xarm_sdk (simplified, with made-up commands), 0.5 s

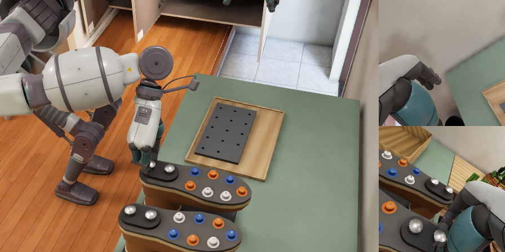R 622 -616 196, 0 -1 -100, -9 -100 1, 11, tips 21 34 153, 24 76 155, 9 56 79. L 760 -24 346, 0 0 -100, -100 0 0, 119, tips 22 14 152, 30 -130 154, 6 -130 154. Base. Camera 921 -1332 1052, -19 70 -69, 97 26 0
right.set_servo_cartesian([622.2, -615.5, 196.5, 179.6, -0.2, -5.4])
right.set_gripper_position(82)
right.move_thumb(21.4, 33.9, 153.4)
right.move_index(24.0, 76.0, 155.0)
right.move_middle(9.1, 55.6, 79.0)
left.set_servo_cartesian([760.4, -24.3, 346.0, 179.9, 0.0, -90.0])
left.set_gripper_position(850)
left.move_thumb(21.5, 13.6, 151.9)
left.move_index(29.9, -129.6, 153.6)
left.move_middle(5.8, -130.2, 154.5)
base.move(0.0, 0.0, 0.0)

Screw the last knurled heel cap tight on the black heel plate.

right.set_servo_cartesian([624.0, -615.9, 199.3, 179.7, -0.5, 36.0])
right.set_gripper_position(140)
right.move_thumb(22.2, 30.0, 153.3)
right.move_index(22.3, 84.7, 154.2)
right.move_middle(9.1, 53.6, 83.0)
left.set_servo_cartesian([760.1, -24.2, 346.0, 179.9, 0.0, -90.0])
base.move(0.0, 0.1, 0.0)
